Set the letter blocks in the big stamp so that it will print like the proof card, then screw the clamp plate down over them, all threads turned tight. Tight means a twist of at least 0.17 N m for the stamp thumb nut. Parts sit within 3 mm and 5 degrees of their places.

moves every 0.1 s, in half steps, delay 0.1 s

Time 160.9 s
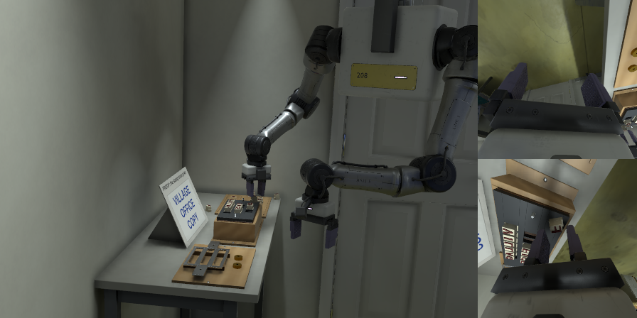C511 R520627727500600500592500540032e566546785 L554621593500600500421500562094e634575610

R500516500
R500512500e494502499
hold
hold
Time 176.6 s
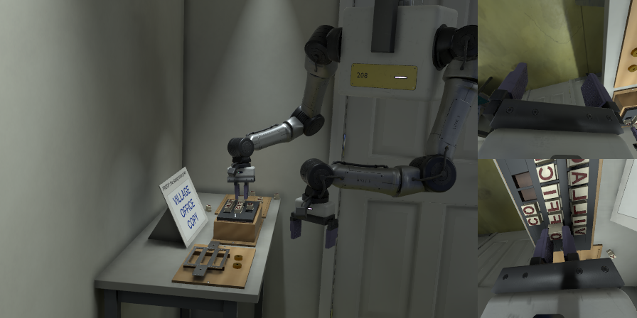C511 R507628721505599487401507513019e569560772 L554621593500600500421500562094e634575610

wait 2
R500502500
R500506500
R500508500
R500510500
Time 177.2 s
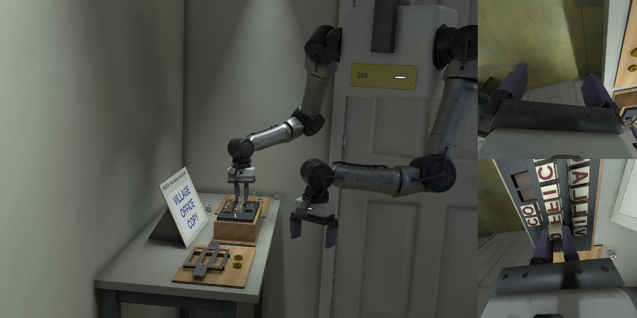C511 R508629721505599487401507513019e569561772 L554621593500600500421500562094e634575610

R500508500
R500506500
R499504502
R496504503
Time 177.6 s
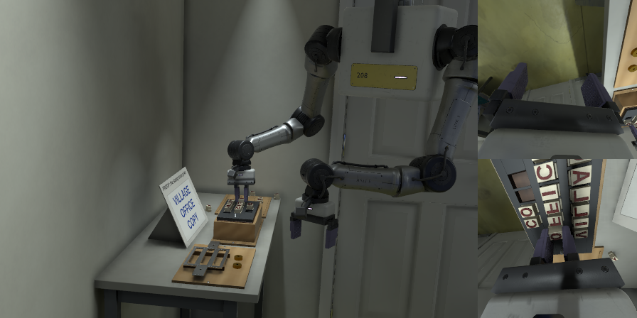C511 R508630721505599487401507513019e569561771 L554621593500600500421500562094e634575610

R495502504
R495504504502500501500
R499504502505502503500
R500504500512502504500
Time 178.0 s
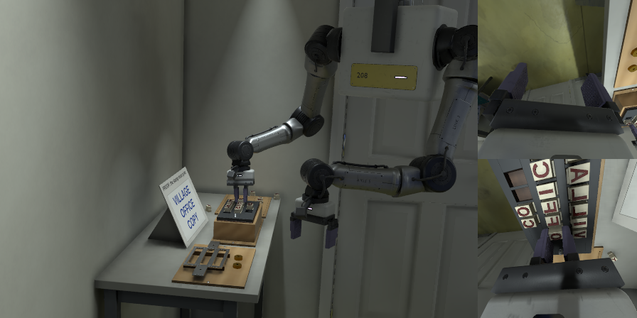C511 R507631721505599488401507513019e569561771 L554621593500600500421500562094e634575610

R500506500515500506500e504512488
R499506497515500506500
R499506497512500506500
R499504497507500504500
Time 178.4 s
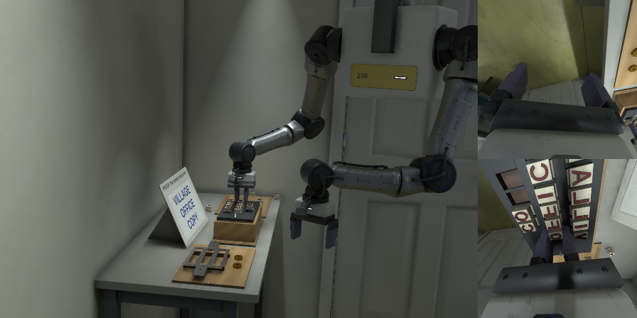C511 R507632721501600498401502514019e570563769 L554621593500600500421500562094e634576610

R500504500504500502510
R500502500500500500507
R500502500500500500500
hold
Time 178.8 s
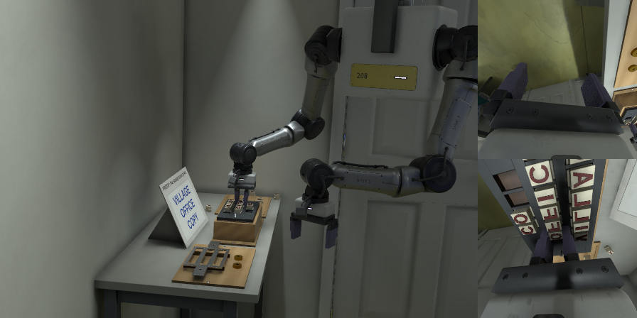C511 R507633721500600500401500514019e569563769 L554621593500600500421500562094e634576610

hold
hold
hold
hold
R500490500
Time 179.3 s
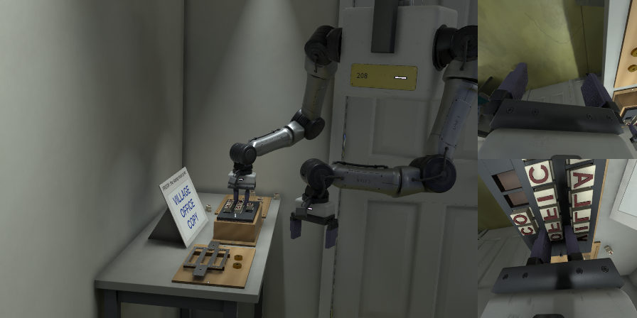C511 R507633721500600500401500514026e569564769 L554621593500600500421500562094e634576610

R500480500
R500468500
R501464503501500498506
R501472516505500498500
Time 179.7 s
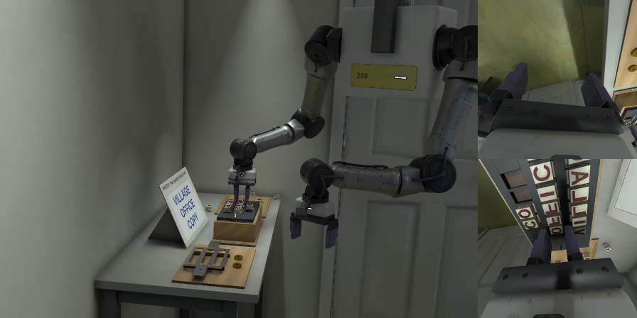C511 R507628721500600500401500514026e569562770 L554621593500600500421500562094e634576610

R502484535512500499500
R511496566520500497500
R515498593530500495500
R518498617537498494500
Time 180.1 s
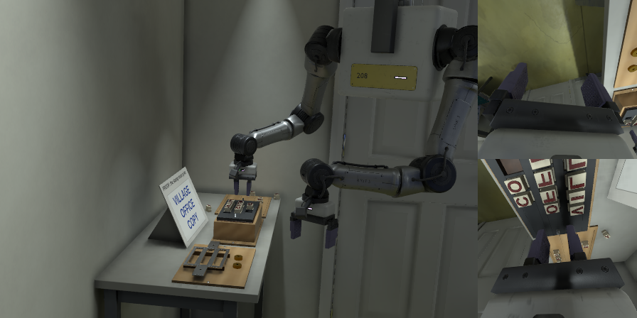C511 R509625730502599510401500514032e569559774 L554621593500600500421500562094e634576610

R519498629541498494500e508458538
R520498636544498493500e507458535
R522498637544498493500
R520496636544498493500
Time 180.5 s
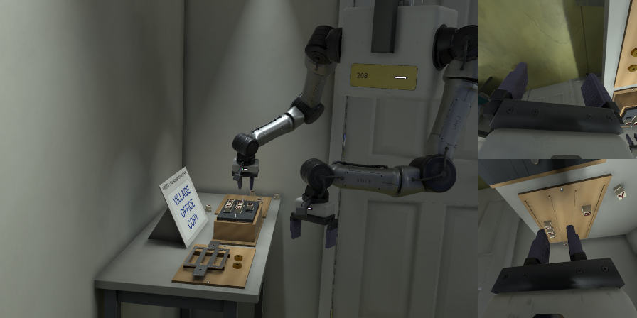C511 R512625757505592539401500513032e570550782 L554621593500600500421500562094e634576610

R520494636546498494500
R521494634546498494500
R521496634546498494500
R519500633544498493500
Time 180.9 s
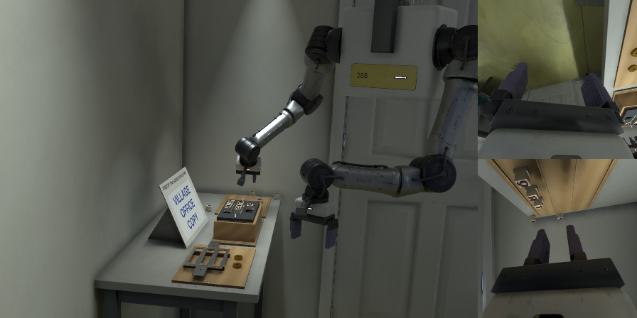C511 R516624786507575566401500511032e569542788 L554621593500600500421500562094e634576610

R520508632543500495500
R519526625540500496500
R518544610536498496500
R513558581529498497500
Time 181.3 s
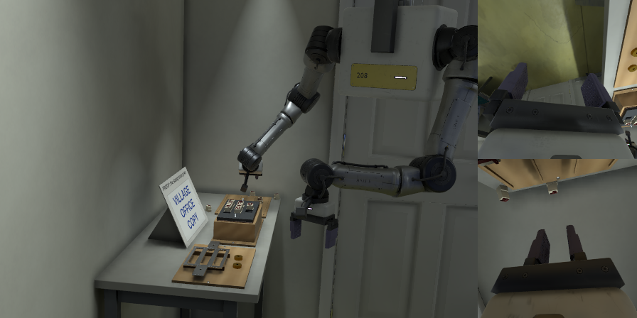C511 R519627813509552585401500511032e567540789 L554621593500600500421500562094e634576610

R508562554519498498500
R504550527510498498500
R503532513
R501516503
